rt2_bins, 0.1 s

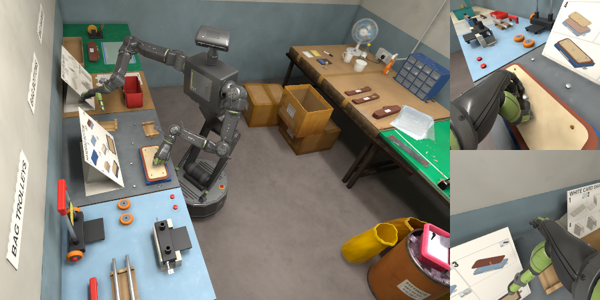R 581 -384 242, 55 18 -82, 30 -95 -1, 96, tips 15 -31 112, 21 125 112, 4 125 113, -12 125 109, -29 121 88. L 478 22 37, 31 -37 -88, -76 -65 1, 13, tips 17 -27 106, 17 -67 108, 6 -43 74, -10 -40 66, -22 -39 59. Base. Camera 1219 944 1332, -61 -38 -70, -64 76 15

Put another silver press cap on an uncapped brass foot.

0 128 128 128 128 128 128 0 128 128 128 128 128 128 128 128 128 128 128 128 128 128 128 129 127 135 128 128 125 218 128 128 128 128 128 128 128 128 128 128 128 128 128 128 128 128 128 128
